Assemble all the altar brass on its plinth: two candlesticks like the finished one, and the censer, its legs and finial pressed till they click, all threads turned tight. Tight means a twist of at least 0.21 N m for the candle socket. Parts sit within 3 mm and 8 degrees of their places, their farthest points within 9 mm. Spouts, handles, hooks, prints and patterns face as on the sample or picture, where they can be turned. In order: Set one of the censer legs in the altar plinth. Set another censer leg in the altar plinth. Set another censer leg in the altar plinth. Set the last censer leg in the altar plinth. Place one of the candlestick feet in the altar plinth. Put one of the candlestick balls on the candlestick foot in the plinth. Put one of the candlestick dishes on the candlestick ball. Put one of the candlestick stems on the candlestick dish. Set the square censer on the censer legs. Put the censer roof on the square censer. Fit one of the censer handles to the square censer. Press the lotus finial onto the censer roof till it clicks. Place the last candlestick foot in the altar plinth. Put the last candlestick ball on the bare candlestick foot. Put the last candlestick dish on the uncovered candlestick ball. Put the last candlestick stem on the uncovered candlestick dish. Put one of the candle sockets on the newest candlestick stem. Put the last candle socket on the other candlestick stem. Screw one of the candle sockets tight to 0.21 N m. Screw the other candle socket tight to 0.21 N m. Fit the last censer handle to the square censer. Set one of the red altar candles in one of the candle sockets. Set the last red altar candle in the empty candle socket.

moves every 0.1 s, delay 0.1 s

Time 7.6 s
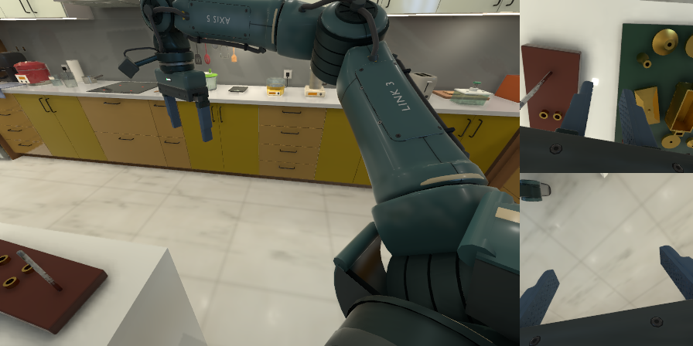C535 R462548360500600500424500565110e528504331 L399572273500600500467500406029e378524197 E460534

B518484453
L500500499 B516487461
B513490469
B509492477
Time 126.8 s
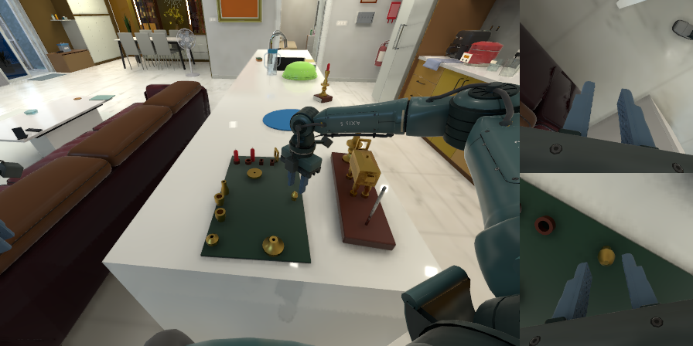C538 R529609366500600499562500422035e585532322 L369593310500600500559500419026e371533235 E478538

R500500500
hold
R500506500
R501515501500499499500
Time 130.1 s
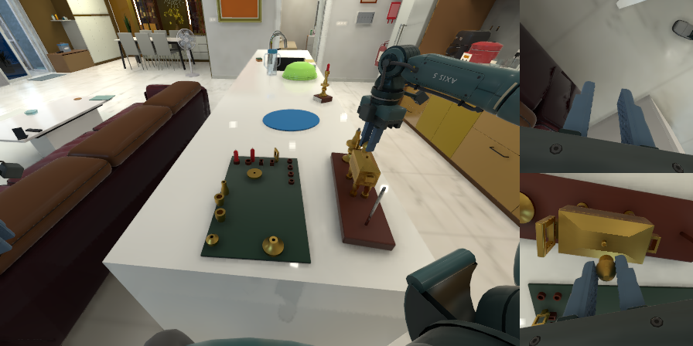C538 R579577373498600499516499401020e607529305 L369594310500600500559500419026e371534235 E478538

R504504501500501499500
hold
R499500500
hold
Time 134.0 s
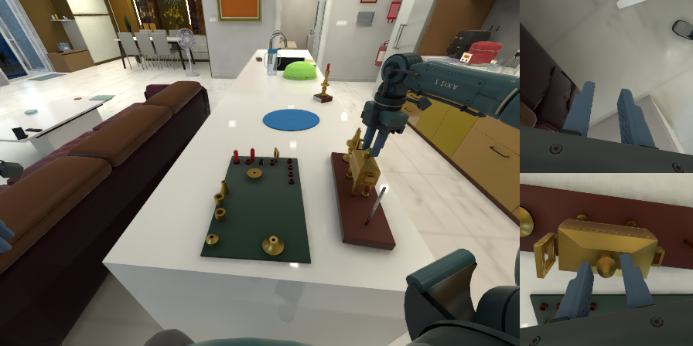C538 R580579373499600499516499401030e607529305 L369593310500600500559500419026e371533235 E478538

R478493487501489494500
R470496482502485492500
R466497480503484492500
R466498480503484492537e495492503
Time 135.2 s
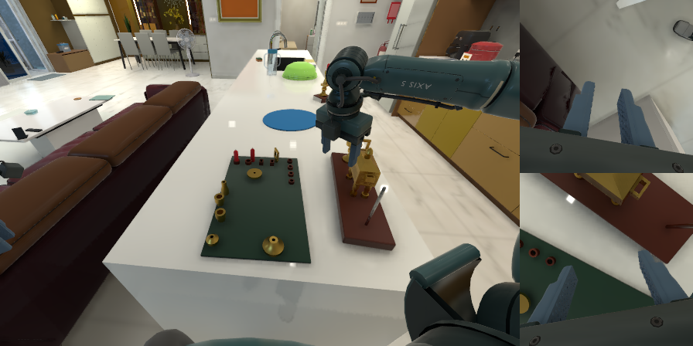C538 R552575357520597513559499419067e602523308 L369594310500600500559500419026e371533235 E478538

hold
B500500499
B500504490
B501511474
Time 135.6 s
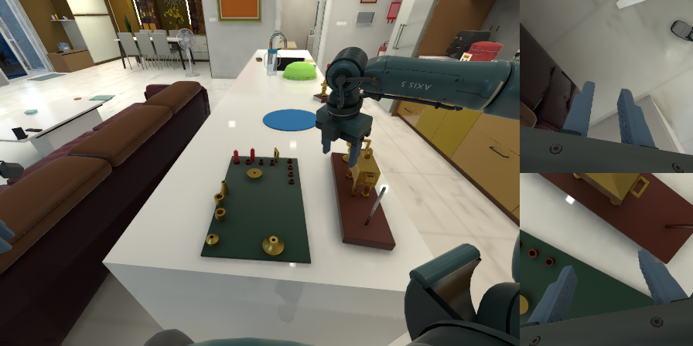C538 R552575357520597513559499419067e602523307 L369594310500600500559500419026e371533236 E478538

B502519456
B503525443
B503527436
B503527435
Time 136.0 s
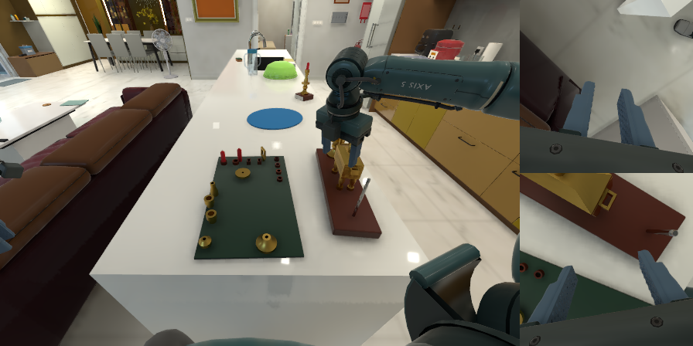C538 R552575357520597513559499419067e602523308 L370594310500600500559500419026e371533235 E478538

B503524442
R500500501 B502519454
B501512471
hold
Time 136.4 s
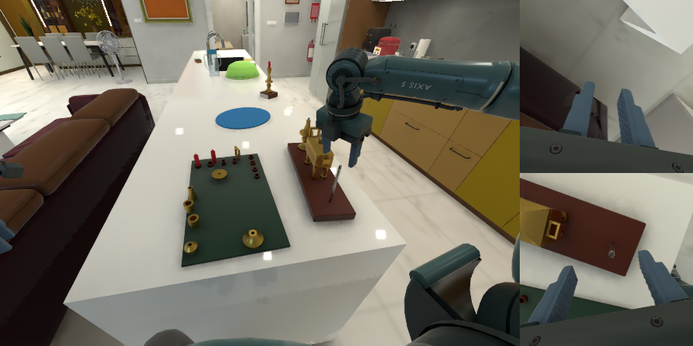C538 R552575357520597513559499419067e602523307 L370594310500600500559500419026e371533236 E478538

hold
hold
hold
hold
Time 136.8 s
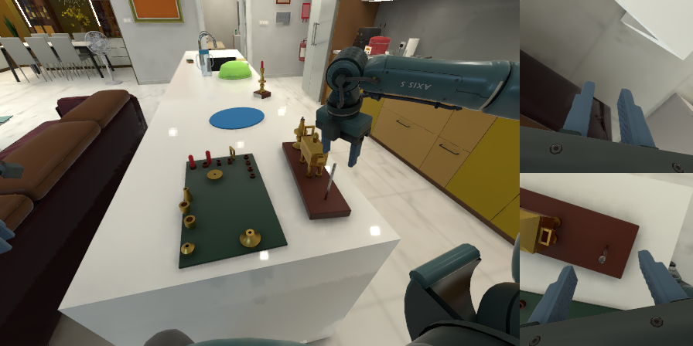C538 R552575357520597513559499419067e602523308 L369594310500600500559500419026e371533235 E478538

R494504497501497499500
R487508493502494497500
R478514488504490496500
R471518485505487495500
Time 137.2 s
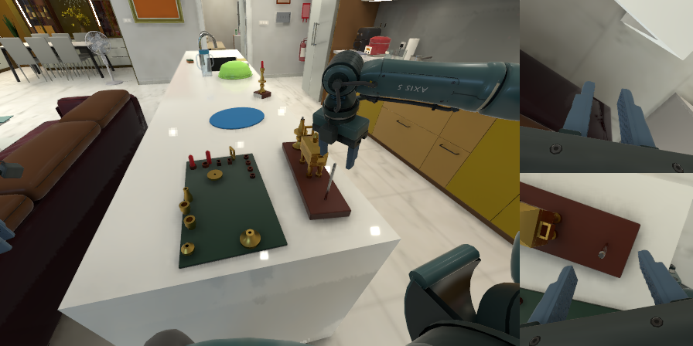C538 R548577356522596516563499422067e600523310 L369594310500600500559500419026e371533235 E478538

R468519484506485494500
R467520484506485495500
R467520484506485495500e475495515
R467520483506485495500e471495516
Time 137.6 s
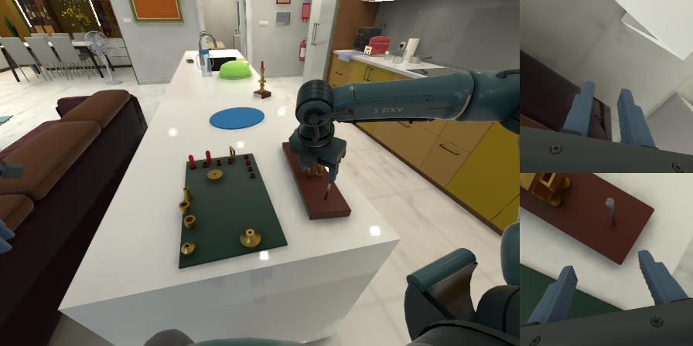C538 R535585349525592530578499438067e591521316 L369594310500600500559500419026e371534235 E478538

R466520483507484496500e468497516
R465520483507484497500
R466520484507485497500
R466520484507485497500
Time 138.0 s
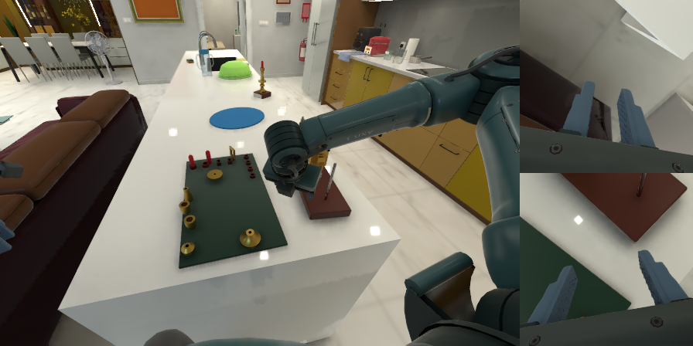C538 R519594341522586546591499459067e576521323 L369593310500600500559500419026e371533235 E478538

R465520483508485497500
R465519483508485498500e455506511
R465519483508485499500e454508508
R466519484507485499500e458511506
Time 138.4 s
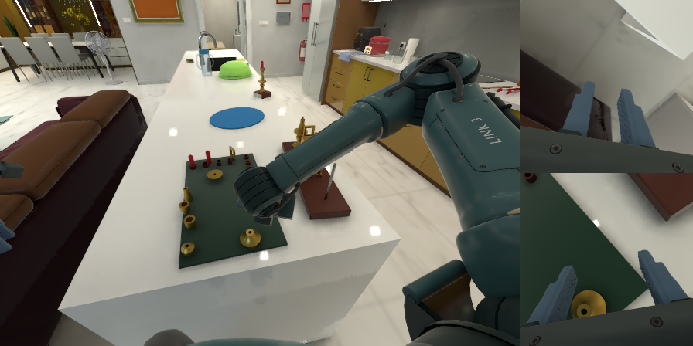C538 R506602335514580558597499477067e557524328 L369593310500600500559500419026e371533235 E478538

R473515487506488499500e465511503
R481510492504492500500e477508501
R490505496502496500500
hold
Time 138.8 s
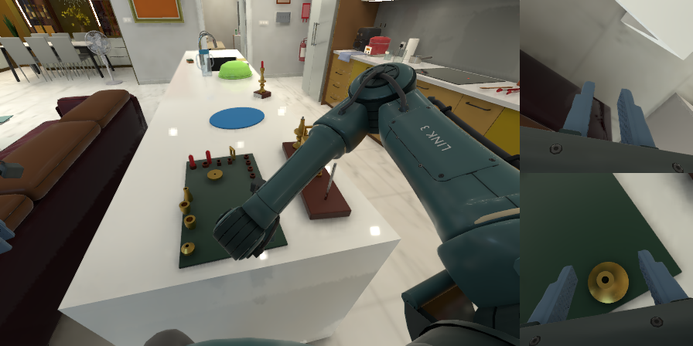C538 R495607331506575566600499492067e546528329 L370594310500600500559500419026e371533235 E478538

hold
hold
hold
R500506500500500501500
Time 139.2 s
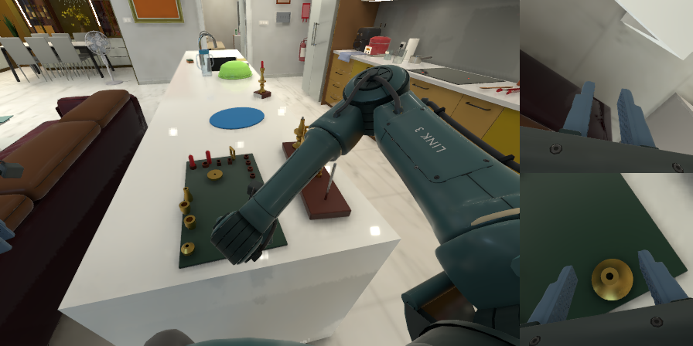C538 R495608331506575566600499493067e546528329 L369593310500600500559500419026e371533235 E478538

R500513499
R500521499
R500523500
R500519500
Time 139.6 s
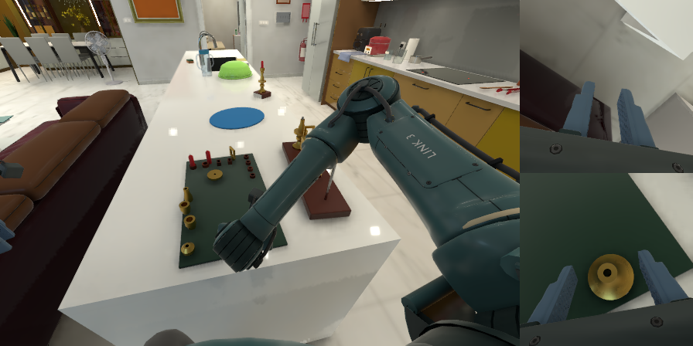C538 R495615331505575566600500493067e544534329 L369594310500600500559500419026e371533235 E478538

R500512500
hold
hold
hold
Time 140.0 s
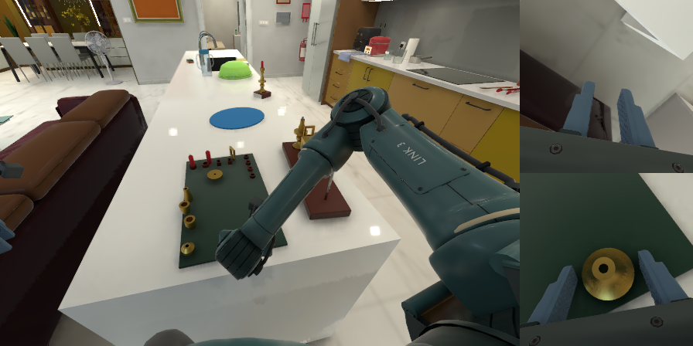C538 R495618331505575566600500493067e543536330 L369593310500600500559500419026e371533235 E478538

R501500500500500500460
R501500500500500500460
R500500500500500500460
R500500500500500500460
R500500500500500501490
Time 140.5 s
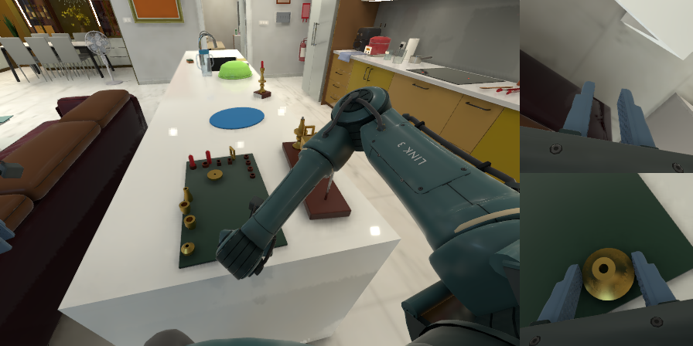C538 R495618331505575566600500493054e543536330 L369593310500600500559500419026e371533235 E478538

R500500500500500500490
R500496500500500500490e498494499
R500488500
R504475503500502500500
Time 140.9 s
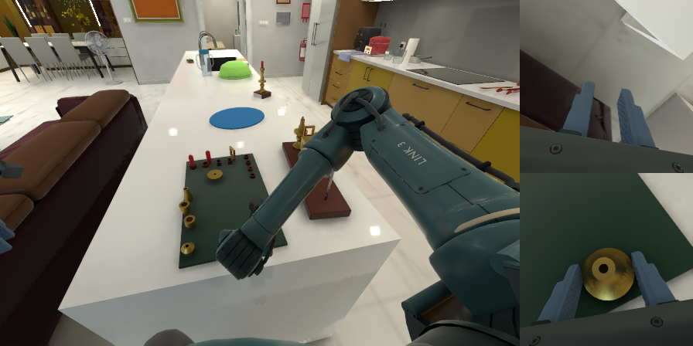C538 R495617331505575566600500493054e544534329 L369594310500600500559500419026e371533235 E478538

R512463507500504500500
R523460512500507500500
R533462518501511500500e540474494
R539466521501513500500e543477491
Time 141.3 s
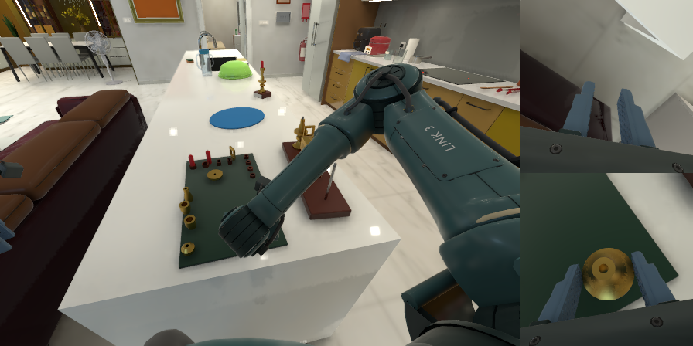C538 R502603334510575565599500485054e557524328 L369593310500600500559500419026e371533235 E478538

R541468523500514500500e546481488
R542470523500514500500e546487486
R542469523501514500500e544488483
R542469522501513499500e540491482
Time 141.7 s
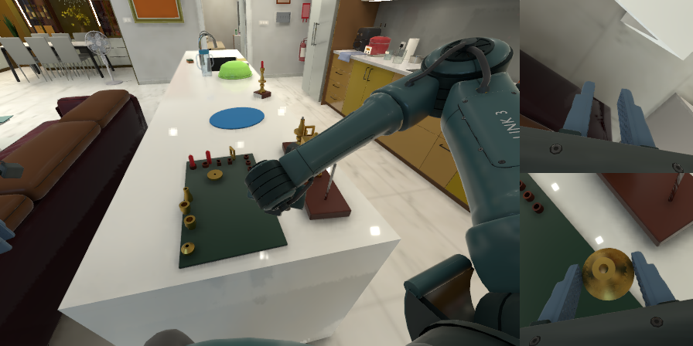C538 R522588345524575561593501463054e576517322 L369594310500600500559500419026e371534235 E478538

R541469522500513499500e538494481
R541470522500514500500e534497481
R542470522500514500500e531499481
R541475521501514500500e526501483
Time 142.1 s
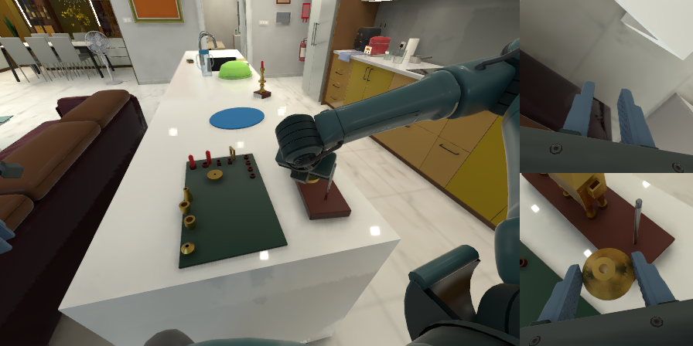C538 R537577352534576556585500448054e592516313 L369594310500600500559500419026e371533235 E478538

R538485520501513500500e520504487
R530497516500510499500
R517509510500506499500
R507513504
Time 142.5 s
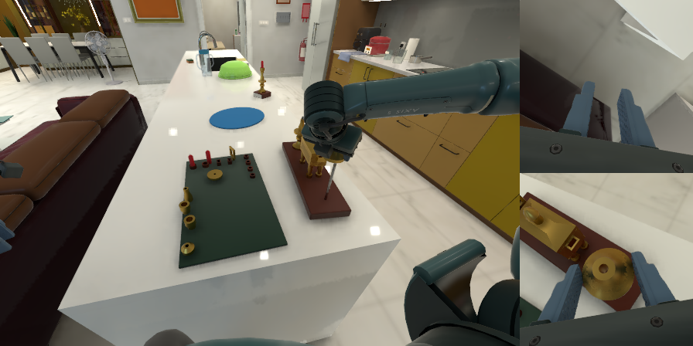C538 R552573360543576549576500435054e598518310 L369593310500600500559500419026e371533235 E478538

hold
R500501499
hold
hold
